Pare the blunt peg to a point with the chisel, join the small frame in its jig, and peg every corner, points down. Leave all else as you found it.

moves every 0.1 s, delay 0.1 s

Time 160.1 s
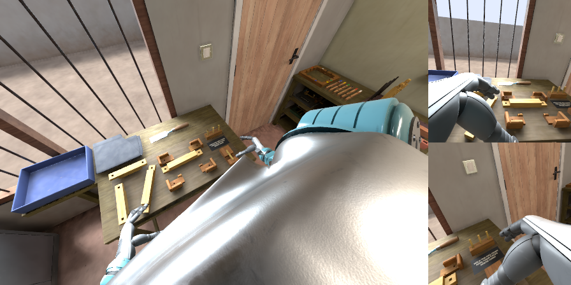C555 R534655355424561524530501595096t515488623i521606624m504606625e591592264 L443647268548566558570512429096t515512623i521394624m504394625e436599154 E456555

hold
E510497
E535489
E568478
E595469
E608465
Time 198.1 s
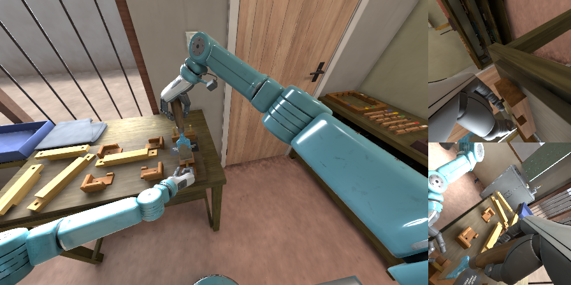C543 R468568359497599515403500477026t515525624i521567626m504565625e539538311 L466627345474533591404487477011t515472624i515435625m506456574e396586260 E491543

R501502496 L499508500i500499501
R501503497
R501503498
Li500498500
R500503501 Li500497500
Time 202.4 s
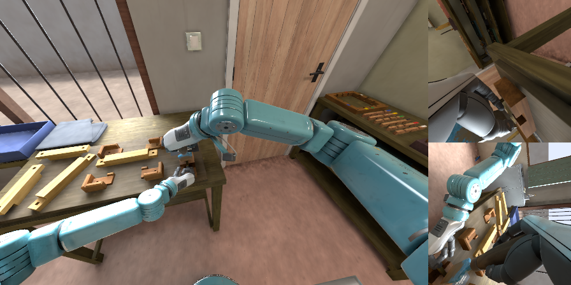C543 R474578330486581557403500476025t513524624i521566625m504564624e572557311 L466627346474532591404487477011t515472625i515434625m506456574e396587260 E491543

hold
R501511499501501500500
R503514493504501500500
R504516490505500501500
R504516491506500501500
R504516490506500501500
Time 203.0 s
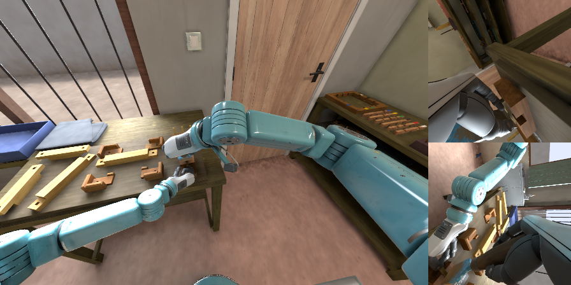C543 R475580326485577562403500477025t513524624i521566625m504564624e574560310 L466627345474532591403487477011t515472625i515434625m506456574e396587260 E491543

R503516490505500501500
R503516490505500501500
R503516490505501501500 Li502497502
R503516490505501501500
R503514492505500501500
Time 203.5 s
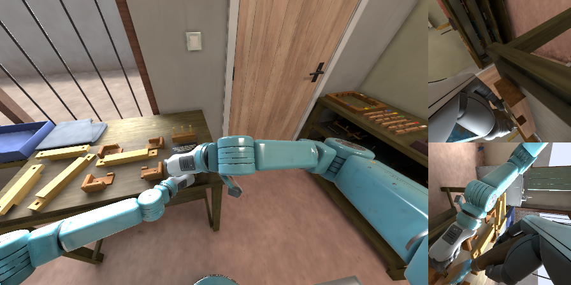C543 R476586319483568571403500477025t514524624i521566625m504564624e576568307 L466627345474532591403487477011t515472625i515435625m506456574e396587260 E491543

R502510496503500500500t502523493i499485495m501495498
Li501495501
hold
Li501495500
Li501495500
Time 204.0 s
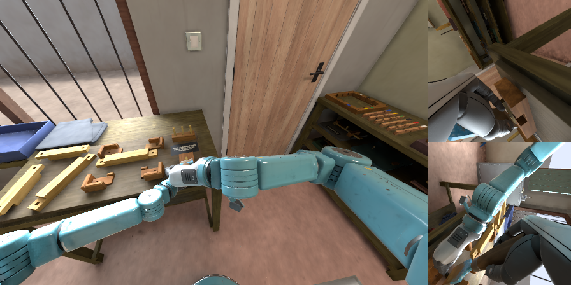C543 R477589316482563575403500477025t513525624i520566625m504564625e577572305 L466627345474532591403487477011t515472625i515435626m506456574e396587260 E491543

R500503503 L499508500
R500506504
R499508506
R499510507
R499510509
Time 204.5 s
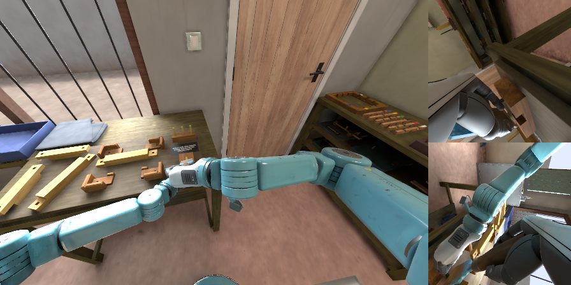C543 R477589317481563576403500476025t513524624i520566625m504564624e577572305 L466627346474532591404487477011t515472625i515434625m506456574e396587260 E491543

R499510511
R498506510 Li502497501
R499502506
hold
R499502505 Li502498501
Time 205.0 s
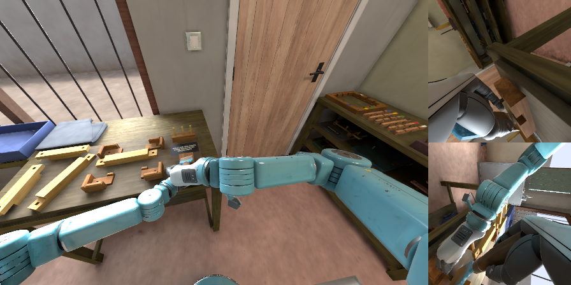C543 R477592319482563575403500477025t513524624i520566625m504564624e577573304 L466627346474532591403487477012t515472625i515433626m506456574e396587260 E491543

hold
Li502498501
hold
R500502504 Li502499500
R500497505498500499500
R499489506497500499500
R498484505496500499500
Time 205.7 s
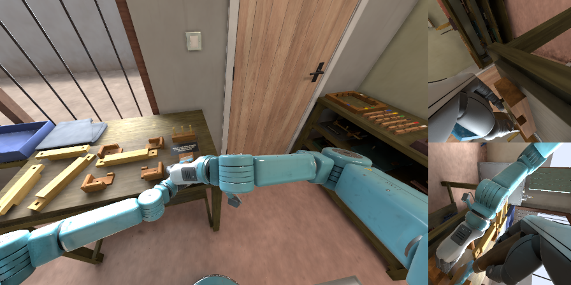C543 R477590320483564575403500477025t513524624i520566625m504564624e577572304 L466627345474532591403487477011t515472625i515434625m506456574e396587260 E491543

R499481503 Li502499501
R500485498497500500500
R502491493
R502496494499500500500 Li502499500
R501498498
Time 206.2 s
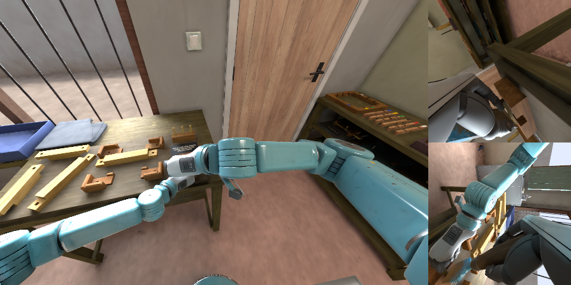C543 R477584318483568571403500477025t513524624i521566625m504564624e576567307 L466627345475532591403488477011t515472625i515434626m506456574e396587260 E491543

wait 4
Li502500501
R499500501
hold
Li502500500
hold
hold
R499504504
R498509507
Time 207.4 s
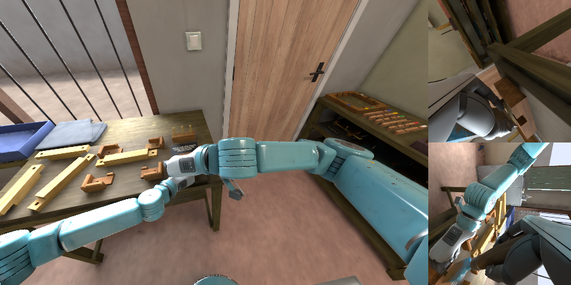C543 R477584318483568571403500477025t513524624i521566625m504564624e576567307 L466627345474532591403488477011t515472625i515435626m506456574e396587260 E491543

R499512509
R499515512
R498512512
R498509512t504523493i500487496
R498508514
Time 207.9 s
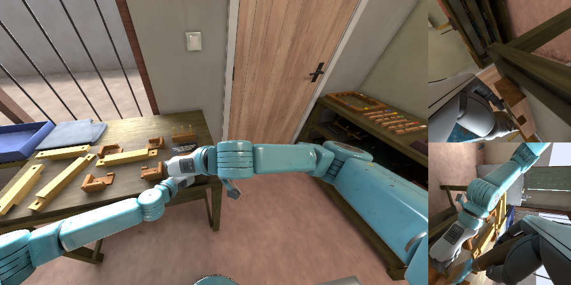C543 R476587321482567572403499477025t512524624i520565625m504564624e576569306 L466627346474532591403487477011t515472625i515434626m506456574e396587261 E491543

R499509516
R498508515 Li502502500
R499507512
R499508511 Li502502499
R500509510
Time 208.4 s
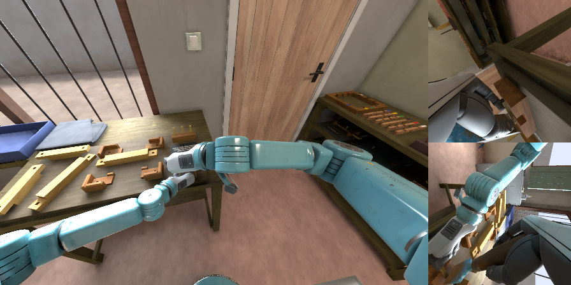C543 R475587324482567572403499477025t512524624i521565625m504563624e575568307 L466627346474532591404487477011t515472625i515434626m506456574e396587261 E491543

hold
hold
Li502500501
R500497500499500499500
R501491498497500499500 Li501500501
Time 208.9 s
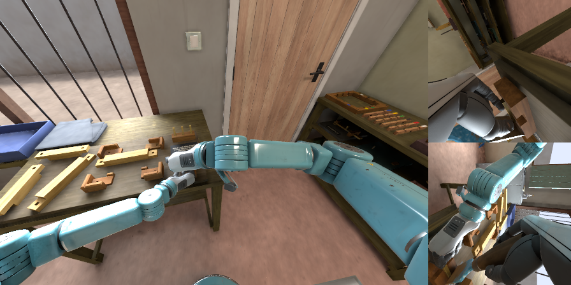C543 R475589326483568572403500477025t514524624i521566625m504563624e576568306 L466627345474532591403487477011t515472625i515435625m506456574e396587260 E491543

R501485496497500499500 Li501499500
R501483495497500499500e498485506
R500485494496500499500
R501488494495500498500t501523494i499486496
R501492495495499499500 Li502499501
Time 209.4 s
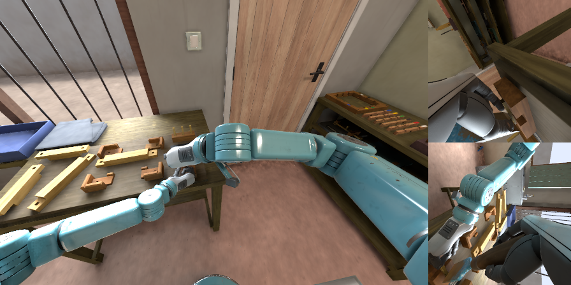C543 R476583324484572568403500477025t514524624i521565625m504564624e575563308 L466627345474532591403487477011t515472625i515435625m506456574e396587260 E491543

hold
R500499500500500500500
hold
Li502498501
hold
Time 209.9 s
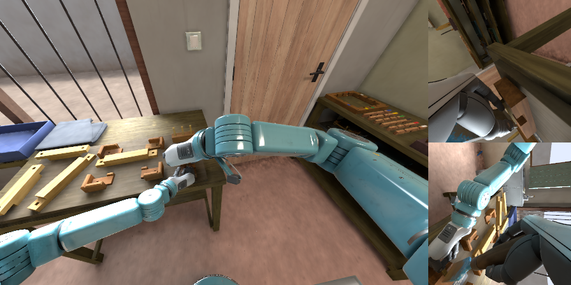C543 R476581322485574565403500477025t513524624i521566625m504564624e575561309 L466627345474532591403487477011t515472625i515435625m506456574e396587260 E491543

R499504503
R499508506
R499512508 Li501498500
R499515511 Li501498500
R498515514t505523494
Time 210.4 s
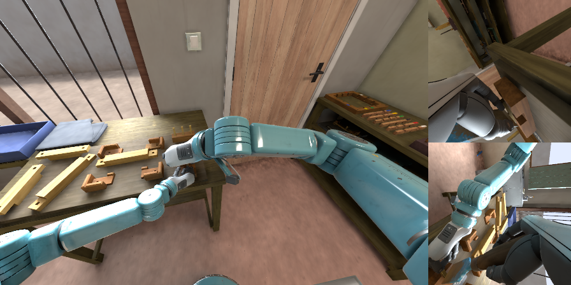C543 R475582323484574565403500476025t511524624i521564625m504563624e574562309 L465627346474532591404487477011t515472625i515434626m506456574e396587261 E491543

R498514517
R499514520
R499515521
R500517519 Li502500500
R500518517
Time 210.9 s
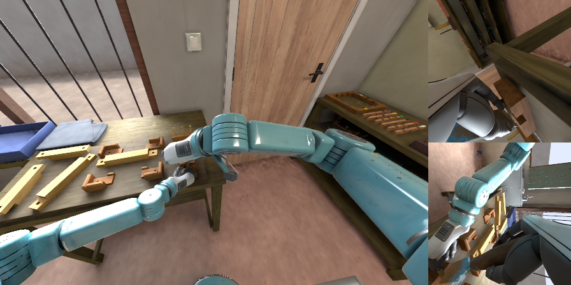C543 R474581325483574565403499476025t512523624i521564625m504562624e573562310 L465627346474532591404487477012t515472625i515434626m506456574e396588261 E491543

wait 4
Li502501500
hold
hold
R502522513501501500500
R502525510503501500500
R503526508504501500500 Li501501499
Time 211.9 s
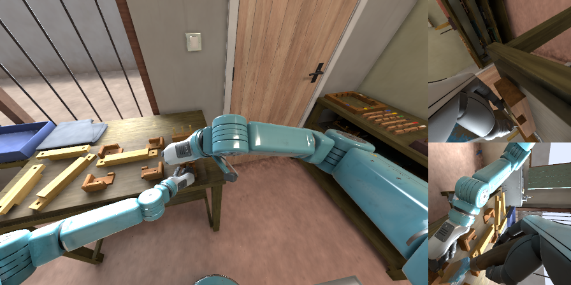C543 R474582324483573566403499476025t512523624i521563624m504562624e574562310 L465627346474532591404487477011t515472625i515434626m506456574e396588261 E491543

R502526509504501500500
R502524512
hold
Li501498501
hold
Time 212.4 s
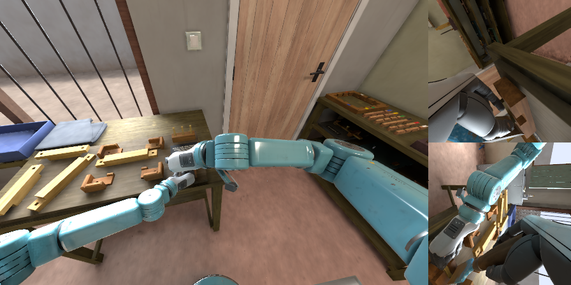C543 R475588325483569571403500477025t512524624i521565625m504563624e576567307 L466627345474532591403487477010t515472625i515436624m506456574e396587260 E491543

Li501499501
R500498498
R501492495 Li501498502
R502487492498500499500
R502485491497500499500 Li501497501
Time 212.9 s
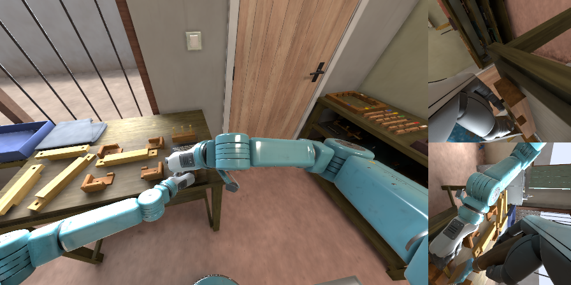C543 R476587324483569570403500477025t512524624i521565625m504563624e576567306 L466627345474532591403487477010t515472625i515437625m506456574e396587260 E491543

R501487493
R500491496498500500500 Li502496501
R500497500498500500500
R499504504
R499509507 Li501495501
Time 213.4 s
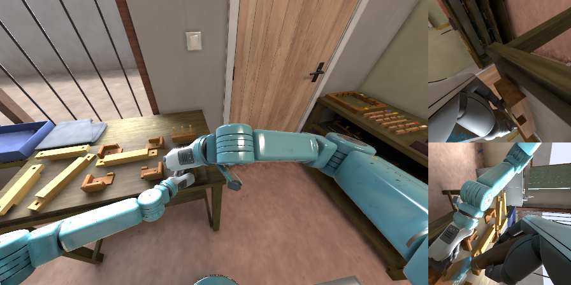C543 R476582321484572567403500477025t514524624i521565625m504563624e575564308 L466627345474532591403487477010t515472625i515436625m506456574e396587260 E491543

R499513509
R498514513
R498513517
R498513521
R498514523 Li501497500
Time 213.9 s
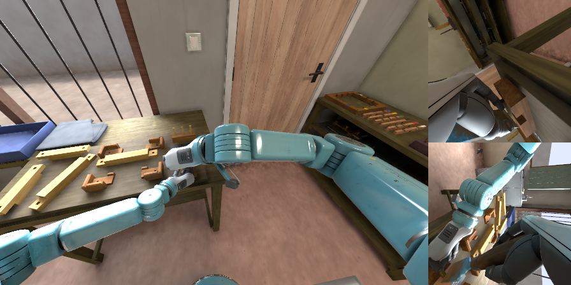C543 R475583323483572568403499476024t513523624i521564625m504562623e574565309 L465627346474532591404487477011t515472625i515434626m506456574e396587261 E491543

R498516523
hold
hold
hold
Li502498501
